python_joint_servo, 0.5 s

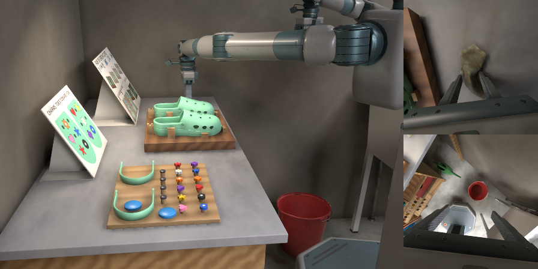R joints 99 33 -78 116 -76 102 -95, 507 -125 248, 0 0 -100, 0 -100 0, 128. L joints 86 20 -96 36 -86 82 -104, 817 297 24, 0 0 -100, 87 -49 0, 53. Torso joints 650. Base. Camera -581 1276 501, 75 -57 -34, -60 -80 0
right.servo_j([1.732, 0.583, -1.363, 2.020, -1.319, 1.776, -1.664])
right.gripper.move(0.128)
left.servo_j([1.492, 0.349, -1.672, 0.621, -1.508, 1.435, -1.809])
left.gripper.move(0.053)
torso.move(0.650)
base.move(0.000, 0.000, 0.000)

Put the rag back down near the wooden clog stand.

left.servo_j([1.568, 0.382, -1.664, 0.678, -1.498, 1.509, -1.784])
